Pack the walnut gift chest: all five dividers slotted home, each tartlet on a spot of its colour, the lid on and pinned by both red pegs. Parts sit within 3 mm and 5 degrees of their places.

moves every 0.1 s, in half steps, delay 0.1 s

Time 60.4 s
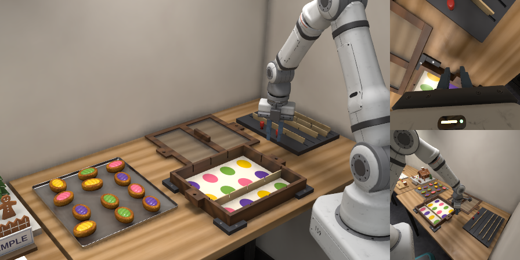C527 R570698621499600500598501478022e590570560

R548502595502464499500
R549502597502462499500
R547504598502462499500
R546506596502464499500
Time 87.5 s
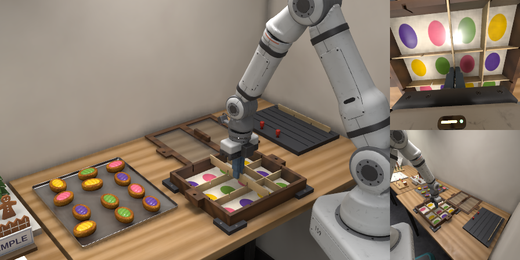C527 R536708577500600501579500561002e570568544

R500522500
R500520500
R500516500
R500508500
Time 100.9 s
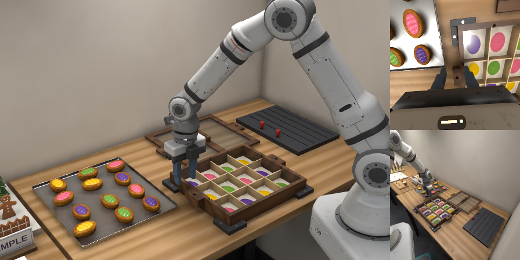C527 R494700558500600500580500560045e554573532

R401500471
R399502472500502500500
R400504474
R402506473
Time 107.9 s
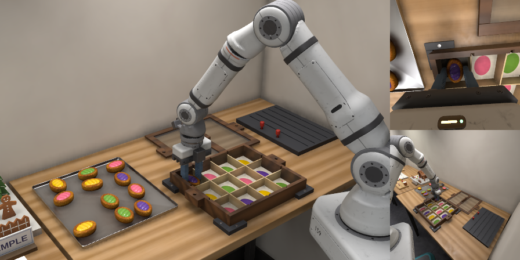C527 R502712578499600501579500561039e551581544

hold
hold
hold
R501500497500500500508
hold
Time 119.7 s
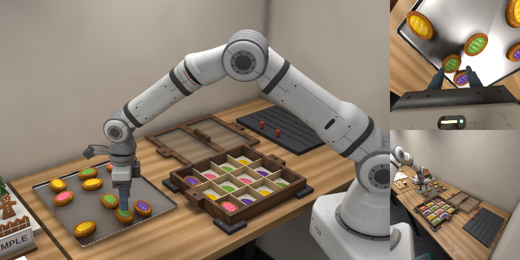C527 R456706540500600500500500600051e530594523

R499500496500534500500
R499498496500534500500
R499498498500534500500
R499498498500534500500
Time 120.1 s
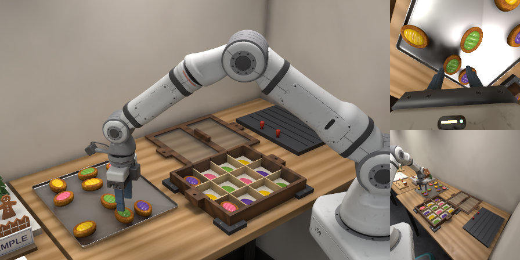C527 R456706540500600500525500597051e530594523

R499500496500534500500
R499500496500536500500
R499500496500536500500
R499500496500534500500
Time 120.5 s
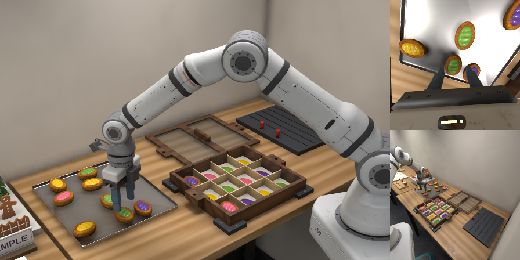C527 R456706539500600500550500587051e530594522

R499500496500534500500
R499500496500532500500
R499500496500526500500
R499500498500520500500
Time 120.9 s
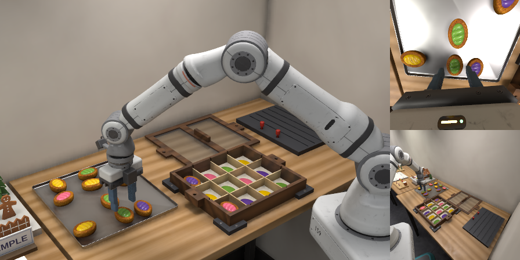C527 R455706538500600500570500572051e530594522

hold
R500500500
R500500500500500500500
hold
R501500497
R507504491
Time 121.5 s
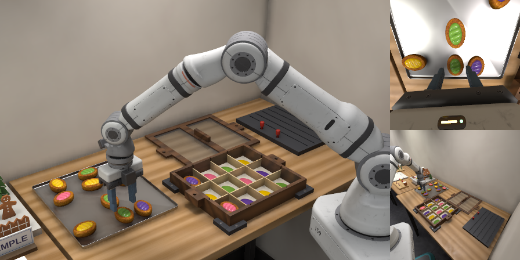C527 R455706538500600500574500567051e530594522

R511508483
R515510476500502500500
R516510473
R515510478
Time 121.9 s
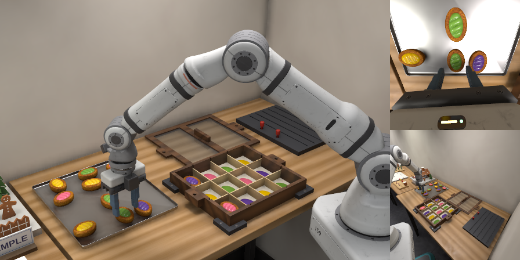C527 R458708534500600500575500566051e530593520

R510510482
R507510489
R503512497
R500514500
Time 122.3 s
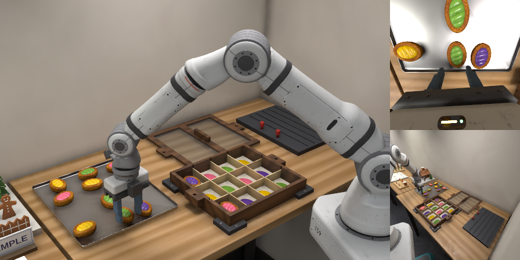C527 R460710531500600500575500566051e531592518

R500514500
R500512500
R501510502
R496506501
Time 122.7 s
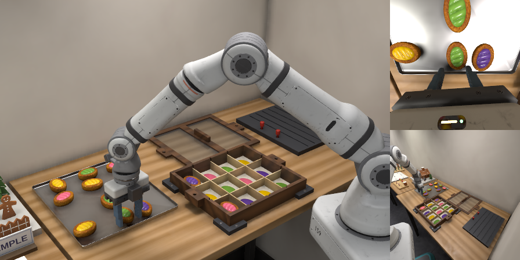C527 R460713531500600500575500566051e529594519

R492502501
R488500502
R484500503
R484500503
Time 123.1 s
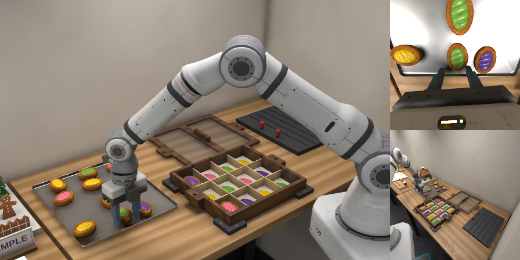C527 R457714531500600500575500566051e528595519

R488498502
R498496501
R504492499
R504482499
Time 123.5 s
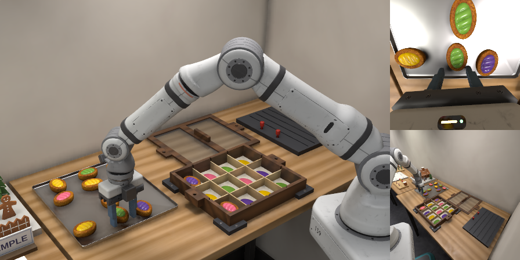C527 R456714531500600500575500566051e527597519

R503476501
R495478510
R488482521
R486486526
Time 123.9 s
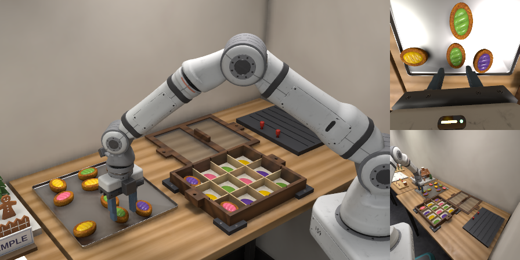C527 R455709533500600500575500566051e529595519

R485486524
R486488522
R490492518
R493496511
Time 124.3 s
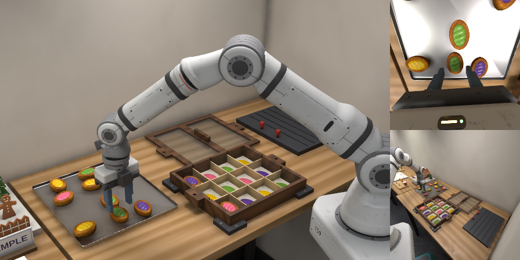C527 R452706538500600500575500566051e528596522

R499498503
hold
hold
R500516500500502500500
R501530497500504500500
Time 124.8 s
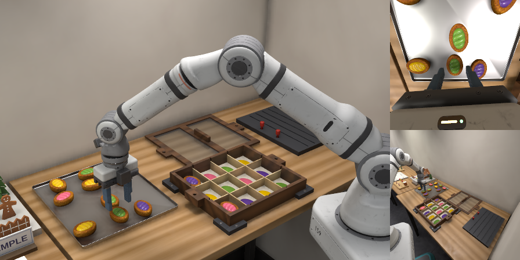C527 R452706539500600500575500566051e528596522

R499536498
R500530500500502500497
R500526500
R500520500
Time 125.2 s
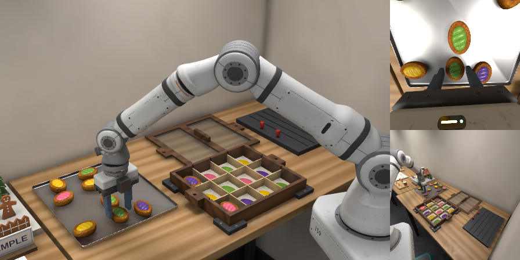C527 R452713538500600500576500565051e526600523

R500510500
R502502499501500502497
hold
R500498500500500500497
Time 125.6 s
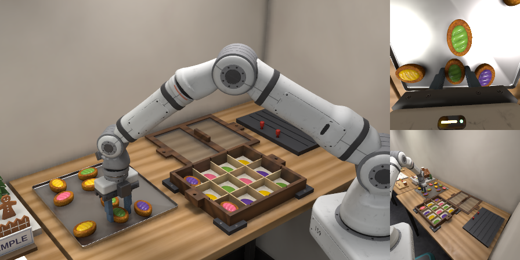C527 R452716538500600500576500565045e525601523

hold
hold
hold
hold
R500490500
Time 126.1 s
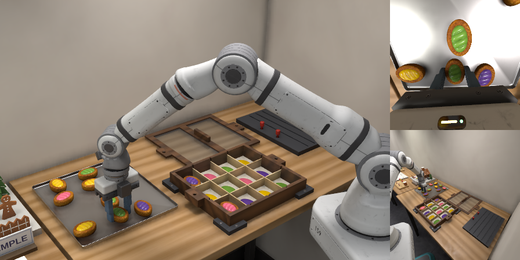C527 R452716538500600500576500564044e525601523

R500476500
R502462499
R505454502
R523452511
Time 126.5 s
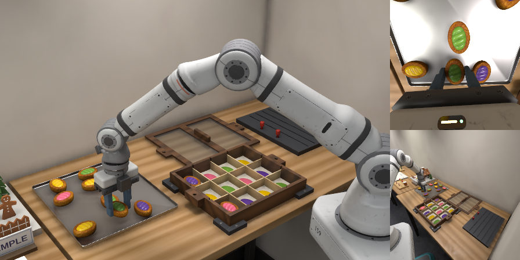C527 R452710538499600500576501564044e527599522

R545450520
R567458529500502500500
R585470536
R590482540
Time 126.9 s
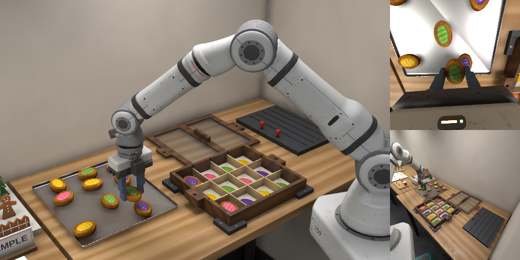C527 R463700543499600500577501564044e535588524

R593486542
R592490540502502499500
R592494540
R592496540499502498500
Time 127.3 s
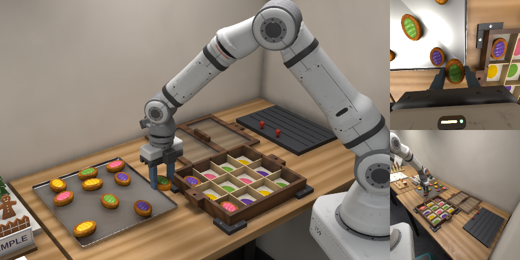C527 R484698552499600501577500563044e547577527

R593498542499502498500
R593502542
R592504540500502500500
R592506540
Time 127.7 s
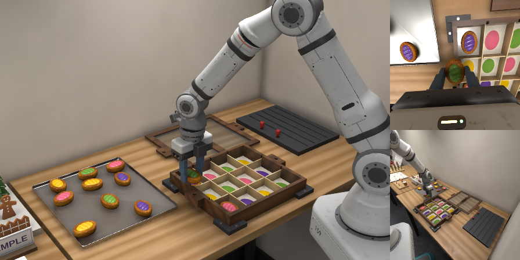C527 R504698561499600500578501563044e558570531

R592508540
R585512536502502499500
R573514532
R552514522
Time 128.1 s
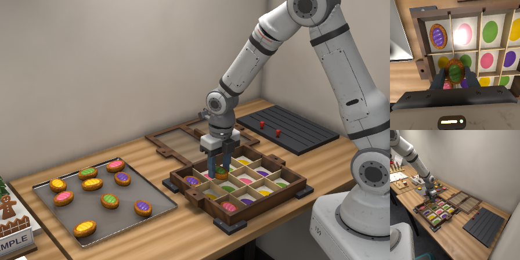C527 R523700569499600500579501561044e567566535

R531510515
R513506506
hold
hold
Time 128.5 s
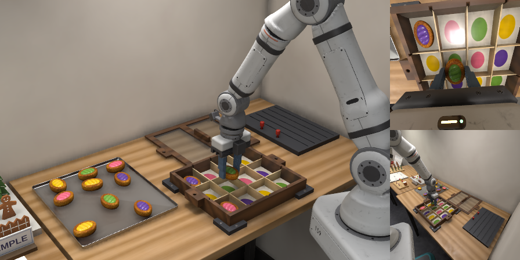C527 R529702571499600501579500561044e570566538

hold
R500512500500502500497
R500528500
R498538501
R500540500
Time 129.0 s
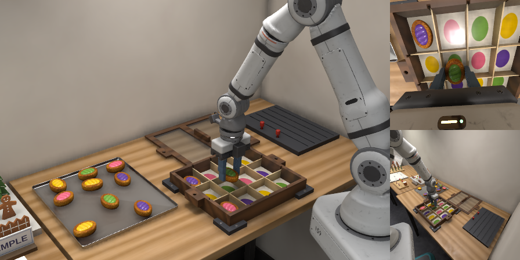C527 R529705571499600501579500561044e568567539

R500536500
R500530500500500500497
R500522500
R500514500
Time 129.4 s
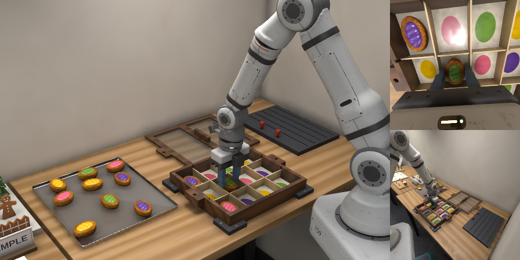C527 R529713571499600501579500561043e563572543

R500506500
R500502500
hold
hold
R500500500500500500503
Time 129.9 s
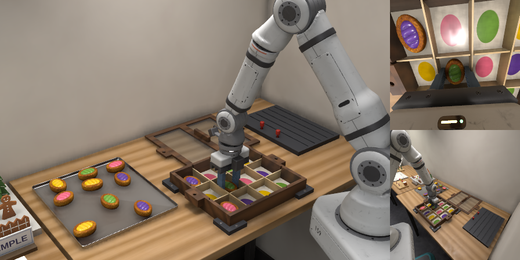C527 R529715571499600501579500561043e562573544

hold
R500496500
R500488500
R502478499
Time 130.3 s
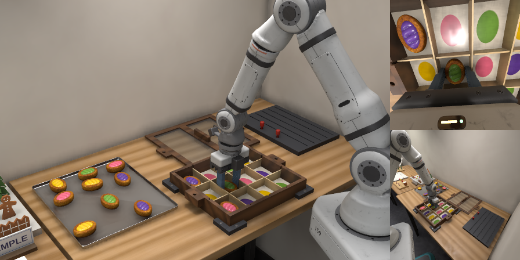C527 R529714571499600501579500561046e562573544

R502472499
R500468500
R500462500
R487460494
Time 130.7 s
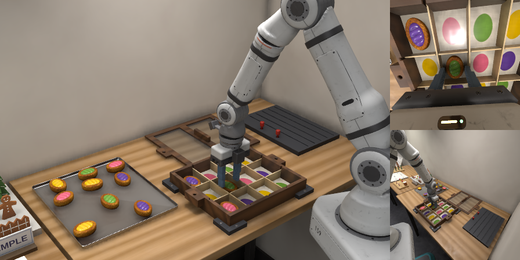C527 R529708571499600501579500561046e565569541

R463460485
R436470474500502500505
R413480463500504500500
R401490458499504498500
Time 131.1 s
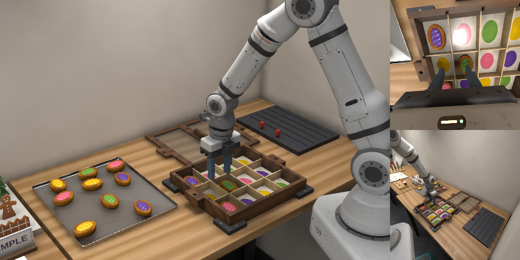C527 R519701567499600501580500560051e566567536

R396496458
R398502457498504501500
R400506457
R398508457501504502500
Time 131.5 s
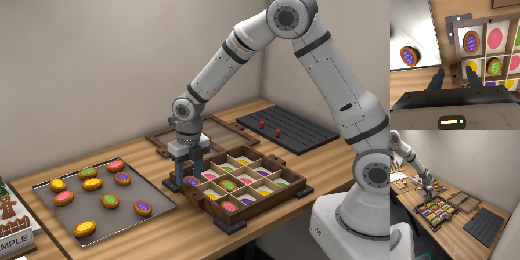C527 R497700558500600500582500558051e555572531

R398512457500504500500
R405516459
R418518465498502501500
R438518473499504503500
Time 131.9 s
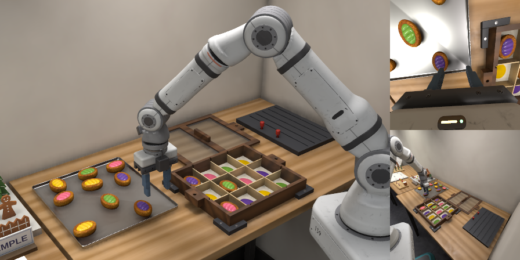C527 R475703549501600500583499556051e542581528

R460514482
R480510492
R493504498
hold
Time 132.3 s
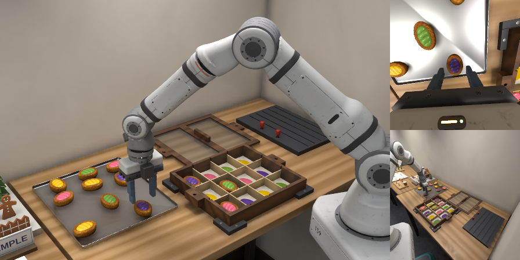C527 R467706546500600500584500554051e536587526

hold
hold
R502514499
R502526499500498500500
R500530500
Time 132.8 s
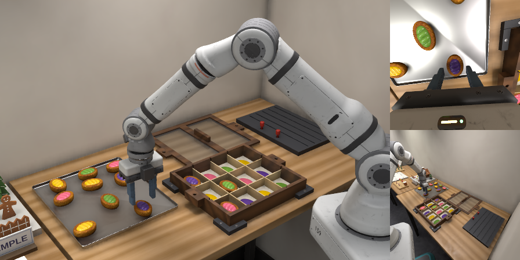C527 R468708546500600500584500555051e536588526

R500528500500498500497
R502524499
R500516500
R500508500500500500497
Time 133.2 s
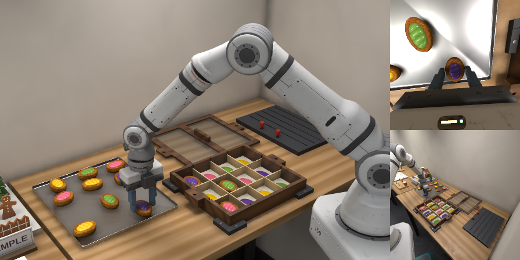C527 R468714546500600500583500556048e533591527

hold
R500500500500500500497
hold
hold
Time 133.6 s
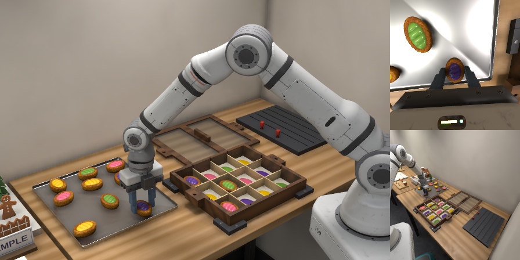C527 R468714546500600500583500556044e533592527

R500500500500500500497
hold
R500498500
R500490500500500500497
R500478500
R501464502
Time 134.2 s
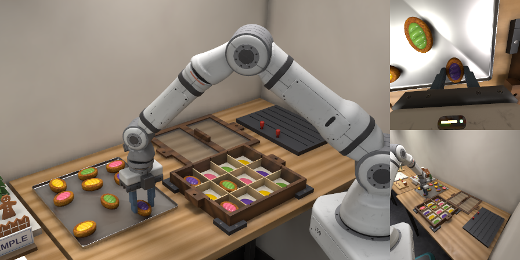C527 R467714546500600500583500556041e533591527

R504454501
R526448502500500500497
R551448506
R576458512500498500500
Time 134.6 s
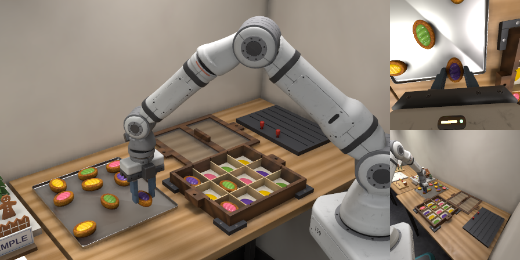C527 R470704546500600500583500556040e538585526

R594472514
R602482513500498500500
R604486512500498500500
R604492512502496499500
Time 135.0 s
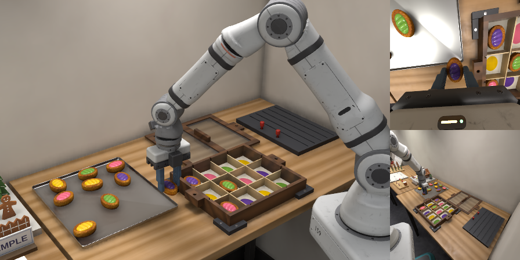C527 R489698548499600500582501557039e551573526

R605496514
R604500512499498498500
R604502512499498498500
R604506512500498500500
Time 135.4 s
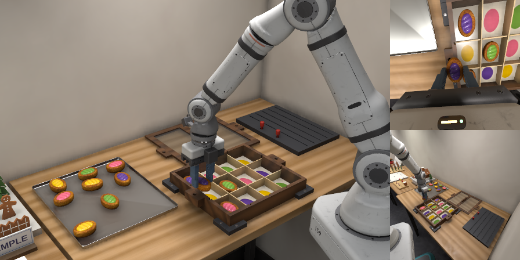C527 R512697551499600500581500559039e565565526

R602508513500498500500
R593512512
R580514510501496497500
R556514508
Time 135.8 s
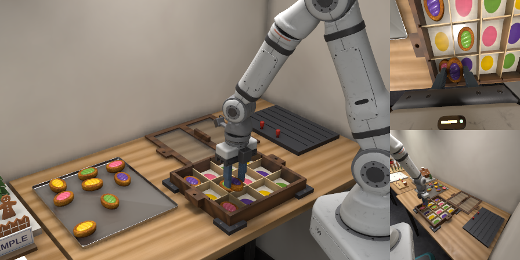C527 R534698553499600500580501560039e575560527

R534512505
R515508501500500500500
R504502499
hold
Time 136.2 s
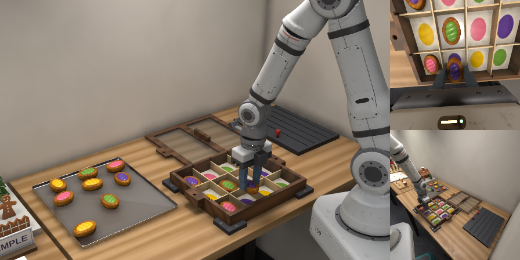C527 R542701554500600500579500561039e578560528

hold
hold
hold
R500514500
R498528501
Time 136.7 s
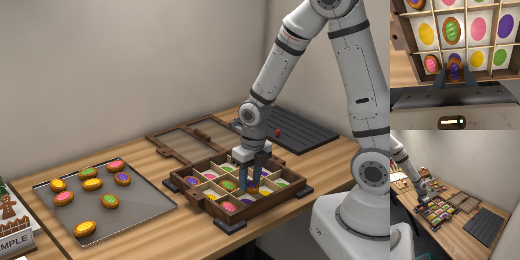C527 R542701554499600500579500561039e578560528

R498536501
R498536501
R502534499
R502528499
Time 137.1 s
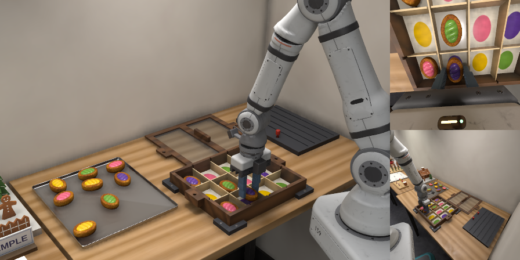C527 R542708554500600500579500561039e571563533

R500520500
R500514500
hold
R500502500
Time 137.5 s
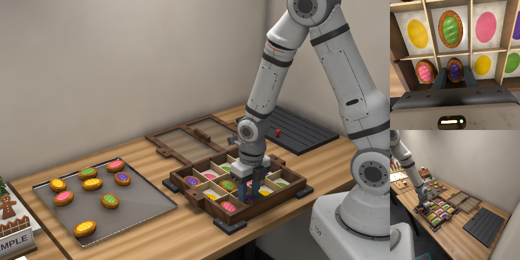C527 R542713554499600500579500561039e567566536

hold
hold
R500500500500500500507
hold
hold
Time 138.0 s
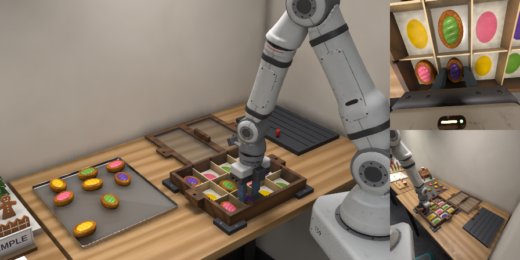C527 R542713554499600500579500561043e567567536

hold
R500498500
R500492500
R500484500
R500476500
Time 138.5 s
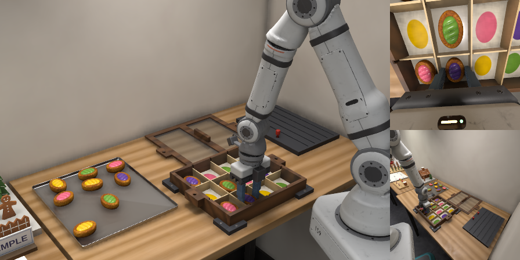C527 R542713554499600500579500561046e568566535

R500468500
R500464500
R496460499500498500500
R474464492500490500500
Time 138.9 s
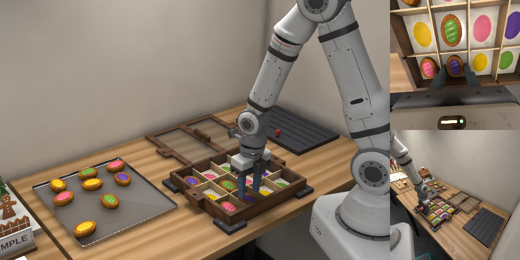C527 R542706554499600501579500561046e573562532

R448470484500478500505
R424480478500470500500
R412488473500464500500
R407492471500462500500
